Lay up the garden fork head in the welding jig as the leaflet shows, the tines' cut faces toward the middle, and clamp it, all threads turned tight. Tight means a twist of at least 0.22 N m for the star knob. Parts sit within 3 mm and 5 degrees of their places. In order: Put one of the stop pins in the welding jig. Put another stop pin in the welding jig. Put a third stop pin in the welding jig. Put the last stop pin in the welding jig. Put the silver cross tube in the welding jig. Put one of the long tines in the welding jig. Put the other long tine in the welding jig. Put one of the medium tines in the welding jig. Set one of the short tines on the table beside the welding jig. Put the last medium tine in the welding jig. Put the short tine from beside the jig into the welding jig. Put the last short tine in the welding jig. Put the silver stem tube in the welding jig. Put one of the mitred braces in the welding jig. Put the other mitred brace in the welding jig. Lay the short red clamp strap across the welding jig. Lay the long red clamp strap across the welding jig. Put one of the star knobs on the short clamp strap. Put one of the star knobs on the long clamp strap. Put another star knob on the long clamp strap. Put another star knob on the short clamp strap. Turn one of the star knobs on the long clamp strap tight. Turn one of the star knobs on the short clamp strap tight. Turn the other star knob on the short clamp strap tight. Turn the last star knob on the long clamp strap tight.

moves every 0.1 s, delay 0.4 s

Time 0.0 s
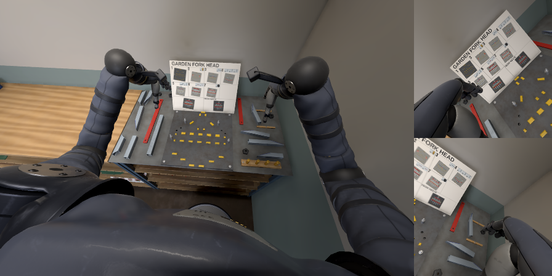C558 R553594341500600500528500596096t515488623i521606624m504606625r487607622l472604602e593598278 L452603366500600500472500404096t515512623i521394624m504394625r487393622l472396602e403605297 E516558

hold
R500502500 L500502500
R500508500e500508500 L500508500e500508500
R500516500e500517500 L500516500e500517500
R500523500e500522499 L500523500e500522499
R500525500e501523498 L500525500e500522497
R500523500e501522498 L500523500e500521498
R500519500e500520500 L500519499e500520500
R500519499e500520500 L500519499e500520501
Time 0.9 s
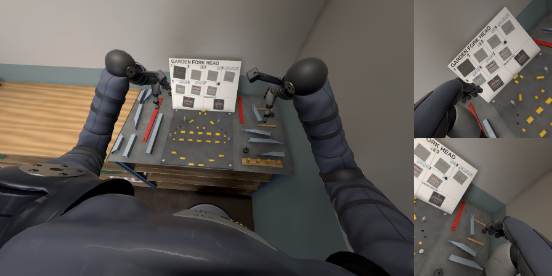C558 R553594341500600500528500596096t515488623i521606624m504606625r487607622l472604602e593597278 L452604366500600500472500404096t515512623i521394624m504394625r487393622l472396602e403604297 E516558

R500520500e500520500 L500520500e500520501
R500520500e500520500 L500521500e500520500
R500517500e500519501 L500518500e500519502
R500511500e499515504 L500511500e501515504
hold
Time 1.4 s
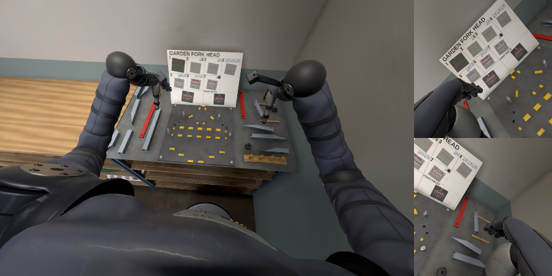C558 R553595341500600500528500596096t515488623i521606624m504606625r487607622l472604602e594598278 L452605366500600500472500404096t515512623i521394624m504394625r487393622l472396602e403605296 E516558

hold
hold
hold
hold
B500500501
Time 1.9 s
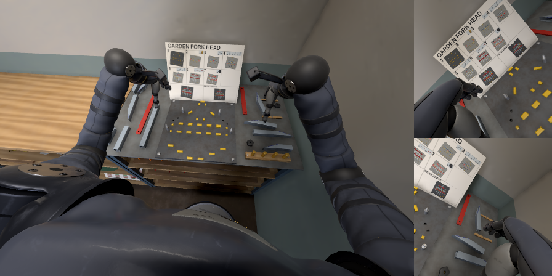C558 R553593341500600500528500596096t515488623i521606624m504606625r487607622l472604602e593598278 L452603366500600500472500404096t515512623i521394624m504394625r487393622l472396602e403605297 E516558

B500500505
B500500513
B500500521
B500500529
B500500536
R499500500 L499500499 B500500542
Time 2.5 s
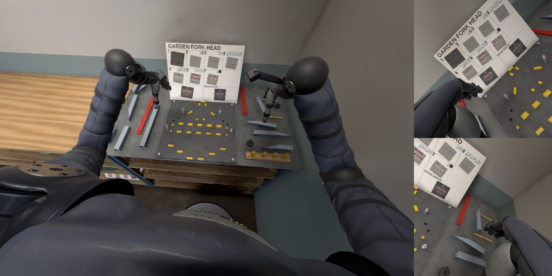C558 R553594341500600500528500596096t515488623i521606624m504606625r487607622l472604602e593598278 L452603366500600500472500404096t515512623i521394624m504394625r487393622l472396602e403605297 E516558

B500500548
B500500554
R499500500 L499500500 B500500560
B500500565
L499500500 B500500569
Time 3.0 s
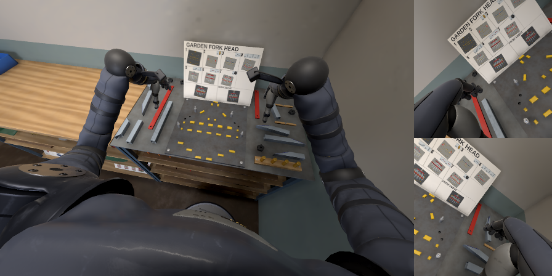C558 R553594341500600500528500596096t515488623i521606624m504606625r487607622l472604602e593598278 L452603366500600500472500404096t515512623i521394624m504394625r487393622l472396602e402605297 E516558

B500500573
B500500576
B500500579
R499499500 B500500580
B500500582
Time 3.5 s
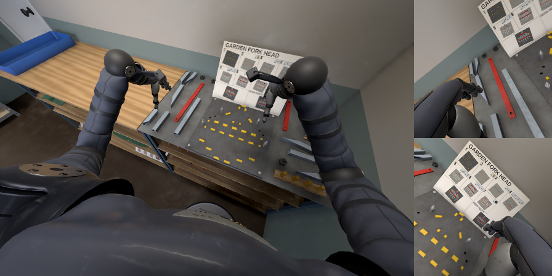C558 R553594341500600500528500596096t515488623i521606624m504606625r487607622l472604602e593598278 L452603366500600500472500404096t515512623i521394624m504394625r487393622l472396602e402605297 E516558

B500500582
R500500499 L499499499 B500500582
B500500581
B500500580
B500500578
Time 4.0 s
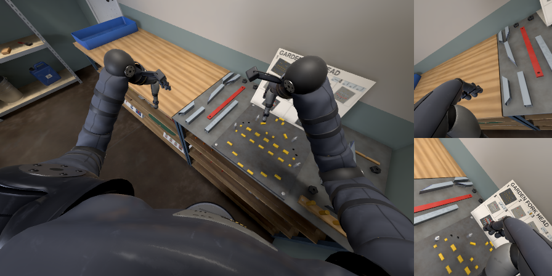C558 R553594341500600500528500596096t515488623i521606624m504606625r487607622l472604602e593598279 L452603366500600500472500404096t515512623i521394624m504394625r487393622l472396602e402605297 E516558

L501500500 B500500575
B500500571
B500500566
R501500499 B500500561
B500500556
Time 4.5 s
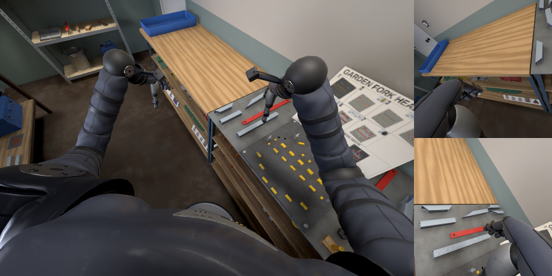C558 R553594341500600500528500596096t515488623i521606624m504606625r487607622l472604602e593598279 L451603366500600500472500404096t515512623i521394624m504394625r487393622l472396602e402605297 E516558

B500500550
B500500544
R501500500 L501500500 B500500538
B500500531
B500500523
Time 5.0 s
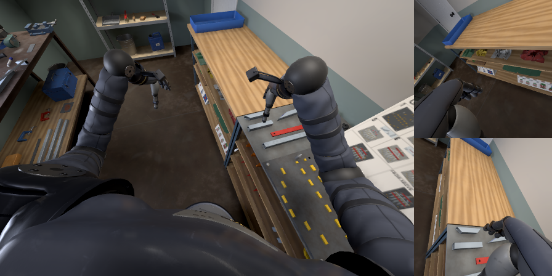C558 R553594341500600500528500596096t515488623i521606624m504606625r487607622l472604602e592598280 L452603366500600500472500404096t515512623i521394624m504394625r487393622l472396602e401605295 E516558

R501500499 B500500515
R502500499 L502499500 B500500508
B504500502
B514500500
B528500499
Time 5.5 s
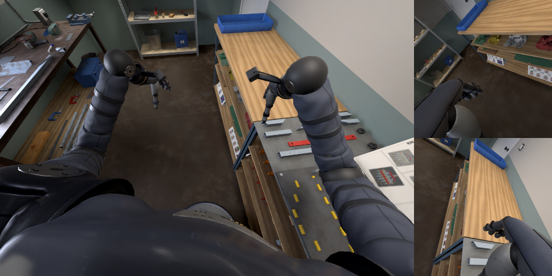C558 R553594341500600500528500596096t515488623i521606624m504606625r487607622l472604602e593598278 L452603366500600500472500404096t515512623i521394624m504394625r487393622l472396602e403605297 E516558

B541500499
B551500500
B556500500
B557500500
B554500500
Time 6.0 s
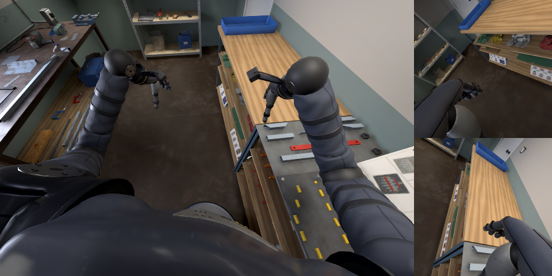C558 R553593342500600501528499596096t515488623i521606624m504606625r487607622l472604602e594598280 L452602367500600501472501404096t515512623i521394624m504394625r487393622l472396602e403605299 E516558

B546500500
B535500500
B522500500
B508500499
L499498495 B500500494
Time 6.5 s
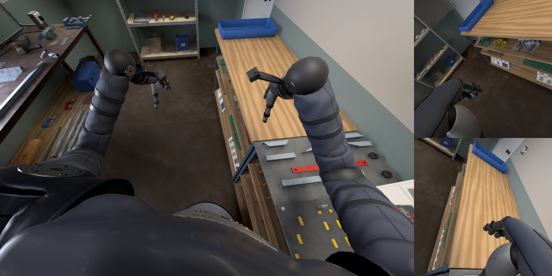C559 R553594341500600500528500596096t515488623i521606624m504606625r487607622l472604602e593598278 L452603366500600500472500404096t515512623i521394624m504394625r487393622l472396602e402605297 E516558

B499500486
B500500477
L503501503 B500500469
R503502502 B500500461
B500500454
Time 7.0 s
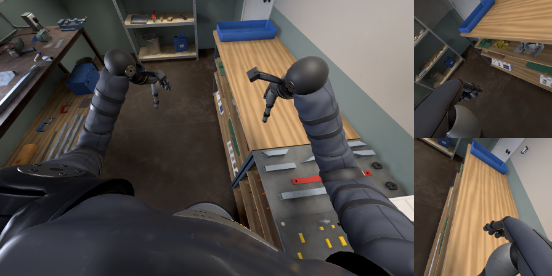C558 R553594341500600500528500596096t515488623i521606624m504606625r487607622l472604602e593598278 L452603366500600500472500404096t515512623i521394624m504394625r487393622l472396602e403605297 E516558

B500500447
B500500441
L501500500 B500500436
R501500500 B500500431
L501500500 B500500426
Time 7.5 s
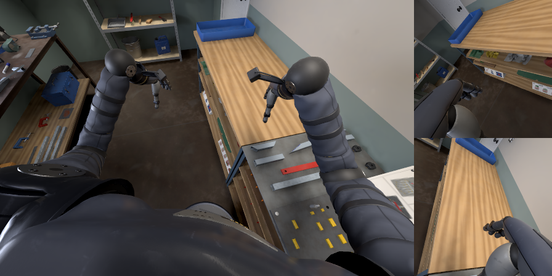C559 R554594341500600500528500596096t515488623i521606624m504606625r487607622l472604602e593598278 L452603366500600500472500404096t515512623i521394624m504394625r487393622l472396602e403605297 E516558

B500500423
L501499499 B500500421
B500500420
R500500500 B500500419
L500500500 B500500419
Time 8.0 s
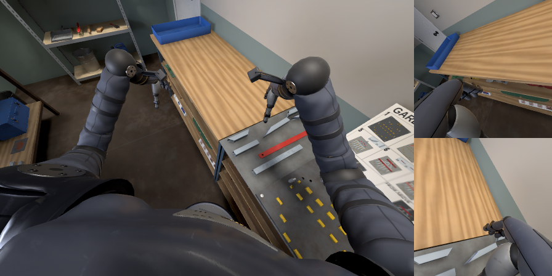C558 R554594341500600500528500596096t515488623i521606624m504606625r487607622l472604602e594598278 L453603366500600500472500404096t515512623i521394624m504394625r487393622l472396602e403605297 E516558

B500500421
B500500423
B500500426
B500500430
B500500435
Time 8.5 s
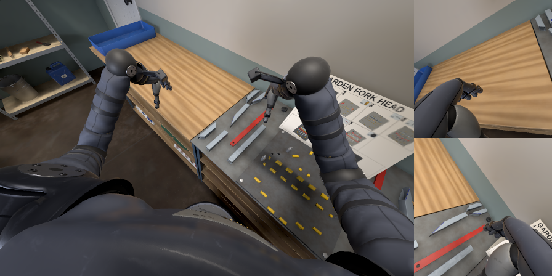C558 R554594341500600500528500596096t515488623i521606624m504606625r487607622l472604602e594598278 L453603366500600500472500404096t515512623i521394624m504394625r487393622l472396602e403605298 E516558

B500500440
R499500500 B500500446
L499500499 B500500453
B500500461
B500500468
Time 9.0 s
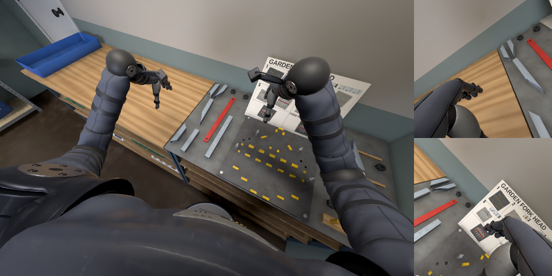C558 R554594341500600500528500596096t515488623i521606624m504606625r487607622l472604602e594598278 L453603366500600500472500404096t515512623i521394624m504394625r487393622l472396602e403605298 E516558

R499499500 L499500500 B500500476
L499500500 B500500485
R499500501 L498500500 B500500493
hold
R499500500
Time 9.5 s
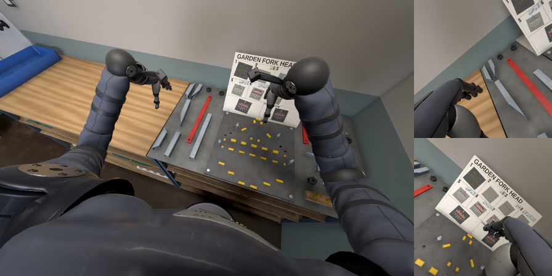C558 R554594341500600500528500596096t515488623i521606624m504606625r487607622l472604602e593598278 L452603366500600500472500404096t515512623i521394624m504394625r487393622l472396602e403605298 E516558

hold
hold
E499500
E486499
E459497
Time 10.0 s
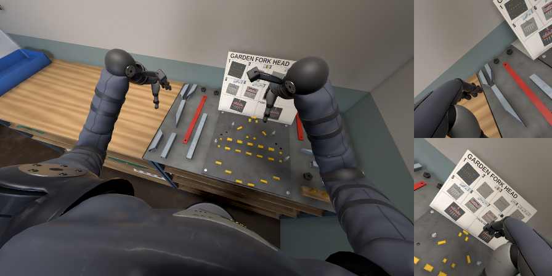C558 R553594341500600500528500596096t515488623i521606624m504606625r487607622l472604602e593598278 L452603366500600500472500404096t515512623i521394624m504394625r487393622l472396602e403605297 E516558

E427494
E405493
E402492
E420494
hold
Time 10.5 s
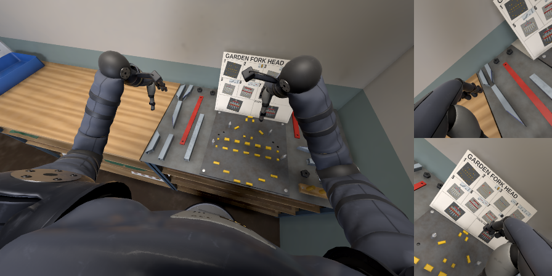C558 R547594344500600500522500598096t515488623i521606624m504606625r487607622l472604602e591598284 L444603363500600500478500402096t515512623i521394624m504394625r487393622l472396602e399605291 E513558

hold
hold
hold
hold
hold
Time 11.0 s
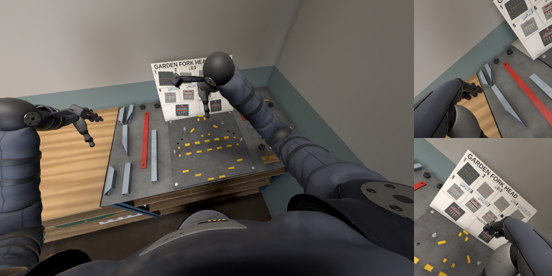C556 R494594353500600500477500597096t515488623i521606624m504606625r487607622l472604602e560599318 L394604326500600500523500403096t515512623i521394624m504394625r487393622l472396602e384606242 E487556

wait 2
Rr500497501
Ri501500500m501500500r500476499l501488505
Ri502500500m502500500r501442481l505457504
Ri502500500r502440455l507437480
Rr502463451l505450456
Rr501489468l503478458
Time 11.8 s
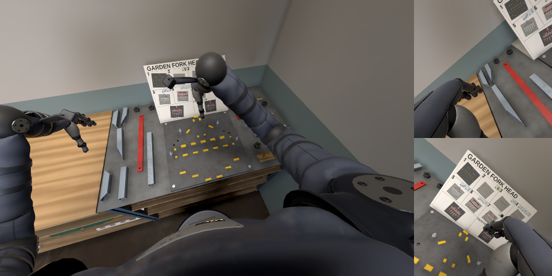C556 R491594353500600500475500597096t515488623i521606624m504606625r487605622l472604602e558599319 L391604323500600500525500403096t515512623i521394624m504394625r487393622l472396602e384606239 E486556

Rr501499489
Rl500502493
R502501499500499500500t500505501i501491501m500494500r500501495l500501496
R508503497500496500500t500512501i500485501m500488500e515499499
R517507494500492500500t500512501i500486500m500488500e528502495
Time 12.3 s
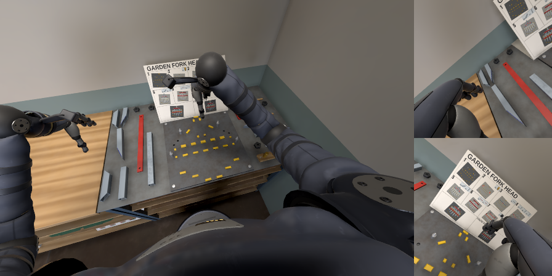C556 R491594353500600500475500597096t515488623i523606624m506606625r489540572l479538565e558599319 L391604323500600500525500403096t515512623i521394624m504394625r487393622l472396602e384606239 E486556

R530513491500486500500t500513500i500489500m500488500r500500499
R540517487500481500500t500512500i500488500m500488500
R547520484500478501500t500513500i500487500m500488500
R551522483500476501500t500513500i500488500m500488500
R553523483499475500500t500511500i500488500m500488500
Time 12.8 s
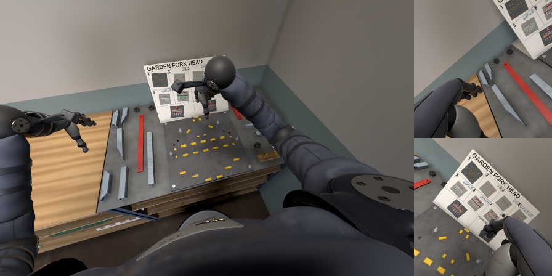C556 R497597351500600500466500594078t515500624i523590625m506594625r490540566l478539560e564599318 L391604323500600500525500403096t515512623i521394624m504394625r487393622l472396602e384606239 E486556

R553524482499475500500t500510500i500495500m500488500
R552524482500475500500t500509500i500495500m500495500e560477445
R552523483500475500500t500502500m500495500e550471448
R552523483500475500500t500503500e538471452
R552523483500475500500t500503499i500498499m500497499l500500499e526479456
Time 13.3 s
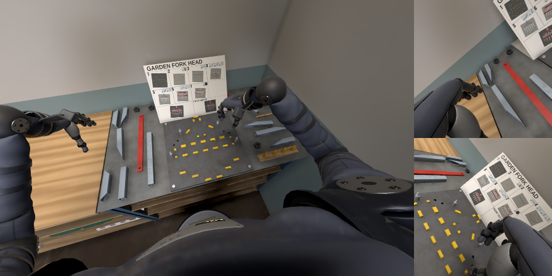C556 R523609342500600500429500570040t515518624i523571625m506575625r490540566l478539560e599601298 L391604323500600500525500403096t515512623i521394624m504394625r487393622l472396602e384606239 E486556

R551525483499475499500t500501500i500499500m500499500e514491463
R549527483499476499500t500503500i500498500m500498500
R542530485499479500500t501509498i500495499m500495499r500500497l501501498
R533530488499484499500t500501500i500501500m501500500r501500500l501500500
R520525492499490499500r500500501
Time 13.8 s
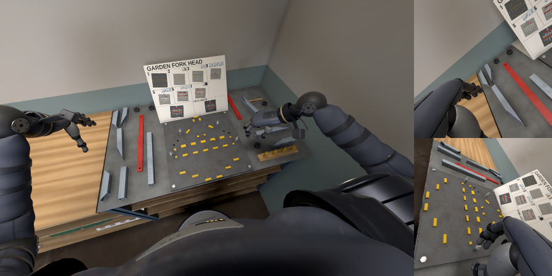C556 R552621333499600501405499530027t515525624i523567625m506568625r490540566l478539559e624588270 L391604323500600500525500403096t515512623i521394624m504394625r487393622l472396602e384606239 E486556

R508518496499495499500t499495501m500503501
R502509499l500500501
hold
R500500499
hold
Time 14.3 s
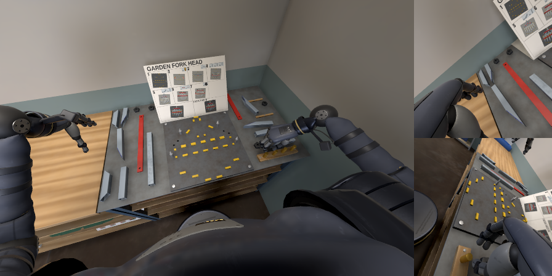C556 R570636327499600500400499501025t515527624i523567625m507567625r490540566l479539559e625589259 L391604323500600500525500403096t515512623i521394624m504394625r487393622l472396602e384606239 E486556

R499502500
R499507500
R499512499
R499517498
R500518499
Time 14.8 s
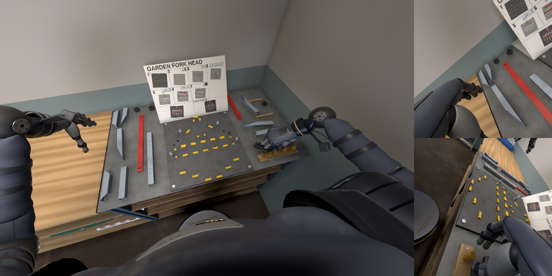C556 R570637327500600500400500500027t515526624i523568625m506568625r490540566l479539560e625590259 L391604323500600500525500403096t515512623i521394624m504394625r487393622l472396602e384606239 E486556

R500515500
R500511500
hold
hold
hold
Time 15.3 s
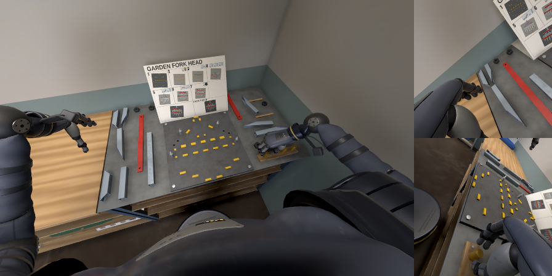C556 R570645327500600500400500500027t515526624i523568625m506568625r490540566l479539560e624592258 L391604323500600500525500403096t515512623i521394624m504394625r487393622l472396602e384606239 E486556

Rt500502500i500499500m500498500
Rt500505500i500496500m500495500
Rm500495500
Rt500504500i500496500m500494500
Rt500504500i500496500m500494500
Ri500496500m500494500
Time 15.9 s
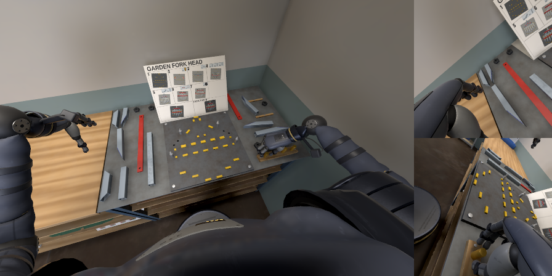C556 R570647327500600500400500500026t515527624i523568625m506567626r490540566l479539560e623593258 L391604323500600500525500403096t515512623i521394624m504394625r487393622l472396602e384606239 E486556

Rt500504500i500495500m500494500
Rt500499500i500495500m500499499
Ri500495500
Ri500495500
Rt500505499i500499499m500497499r500500499
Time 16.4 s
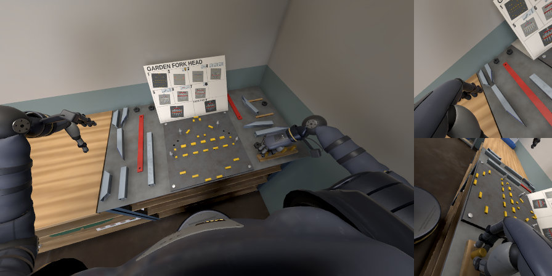C556 R570647326500600500400500500012t515532624i524561625m506559626r490540566l479539560e623593258 L391604323500600500525500403096t515512623i521394624m504394625r487393622l472396602e384606239 E486556

Rt501511497i499498498m500495498r500500497l500500498
Rm500495499l501500497
R500495500t501510497i499497499m500495498r500500497
R499488500i499496499r500500497l501501497
R496480503m500494498r500500497
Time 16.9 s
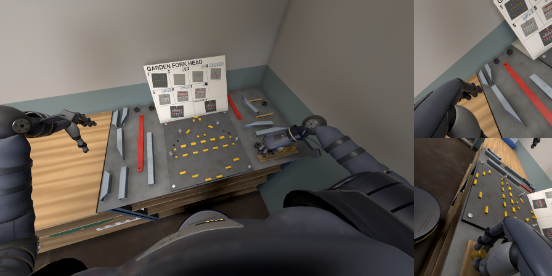C556 R570647326500600500400500500010t515532624i524557625m506557625r490540566l479539560e623593258 L391604323500600500525500403096t515512623i521394624m504394625r487393622l472396602e384606239 E486556

R491474507r500500497l500500498
R480475517t500511497i499495498m499493497r500500497l500500498
R467480528t500512496i499494498l500500498
R460485535t500513496m499493496r500501497l500501498
R458489536l500501498
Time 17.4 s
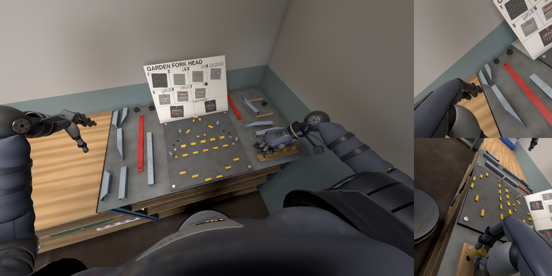C556 R568641328500600500400500500008t516534624i523557625m506557625r490540561l479540555e624592259 L391604323500600500525500403096t515512623i521394624m504394625r487393622l472396602e384606239 E486556

R456493536
R455496537r500501499l500501499
R455500538
R456504538
R461513533r499501499
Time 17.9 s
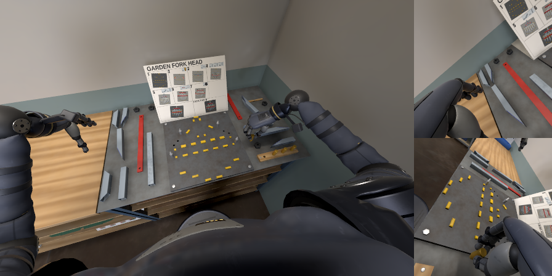C556 R549632344501600499400501500007t516534624i524557625m505556625r490541557l478541552e617594280 L391604323500600500525500403096t515512623i521394624m504394625r487393622l472396602e384606238 E486556

R469522525
R481525515
R493522506
R499514501
R501506500
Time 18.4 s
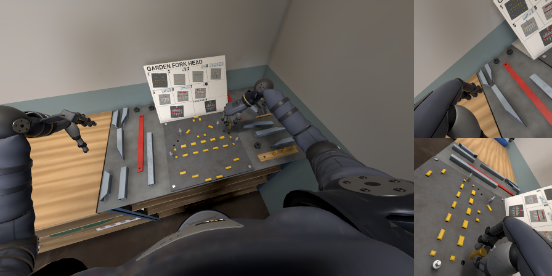C556 R526635363500600499400500500007t516534624i524557625m505556625r490542556l478541551e594602302 L391604323500600500525500403096t515512623i521394624m504394625r487393622l472396602e384606238 E486556

hold
hold
hold
R499500499
R499500499500500501500t499513496r500501500
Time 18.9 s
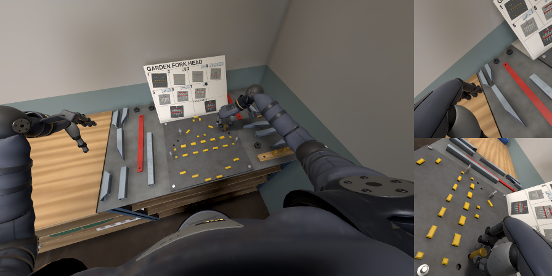C556 R523643366500600500400500500007t516534624i524557625m505556625r490542556l478541551e588605304 L391604323500600500525500403096t515512623i521394624m504394625r487393622l472396602e384606239 E486556

R499501499
R500503500
R500504500
R500504500
R500504500
R500505499
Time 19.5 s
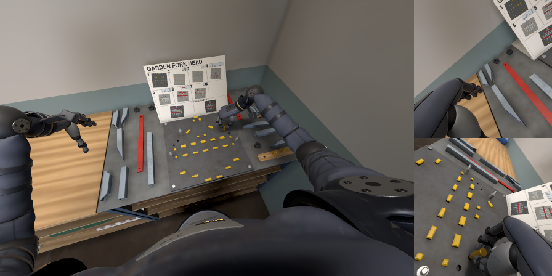C556 R522644366499600500400499500007t515534624i524557625m505557625r490543556l478541551e588605303 L391604323500600500525500403096t515512623i521394624m504394625r487393622l472396602e384606239 E486556

R500505499
R500505500
hold
hold
hold
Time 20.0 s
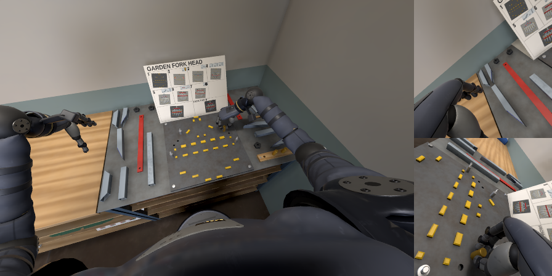C556 R522646366499600500400499500007t515535624i524557625m505557625r490543556l478541551e587606303 L391604323500600500525500403096t515512623i521394624m504394625r487393622l472396602e384606239 E486556

Rt499506498i499497499m500496498
R500499500t501500500i500499500m500499500
R500498500t500498500i500502500m500501500
R500497500t500498500i500503500m500503500
R500492500t500497500i500504500m500504500
R502486499500501500500m500503500
